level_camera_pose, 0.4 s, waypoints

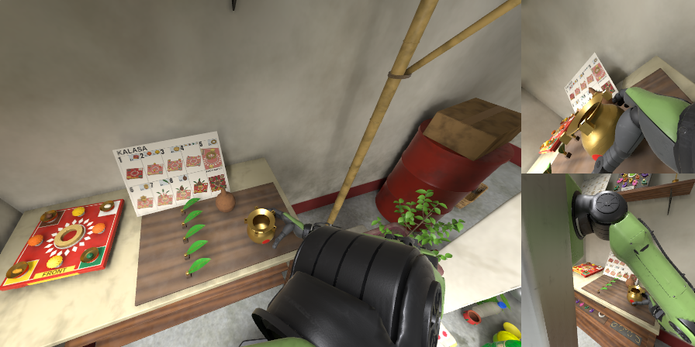R 23 685 394, -95 21 -25, -26 0 97, 96, tips 15 -28 113, 21 120 114, 4 123 114, -13 126 109. Base. Head -50 45. Camera 1531, 0 71 71, 100 0 0
R506671349405521475474500597096t500500500i500500500m500500500r500500500 B500500500 E500500

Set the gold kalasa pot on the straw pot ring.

R500674347405521479479500598096t500502502i500500501m500498501r500497502 E501500
